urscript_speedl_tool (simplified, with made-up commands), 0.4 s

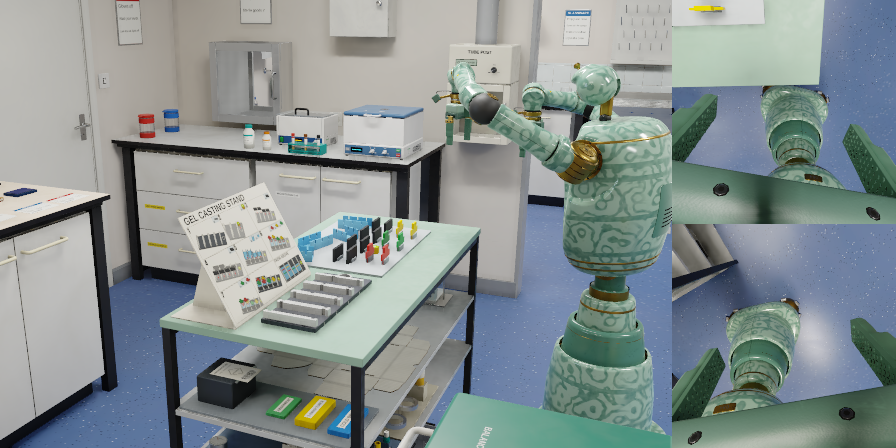R 723 505 2728, 0 100 0, 62 0 79, 110. L 413 414 2473, 0 100 0, 62 0 79, 110. Base. Camera 741, 0 28 96, 100 0 0

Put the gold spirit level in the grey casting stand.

right: speedl(in_tool([0.000, 0.000, 0.000, 0.00, 0.00, 0.00]), a=5)
right: rq_move(0)
left: speedl(in_tool([0.000, 0.000, 0.000, 0.00, 0.00, 0.00]), a=5)
left: rq_move(0)
set_base([-0.067, 0.193, -0.270])
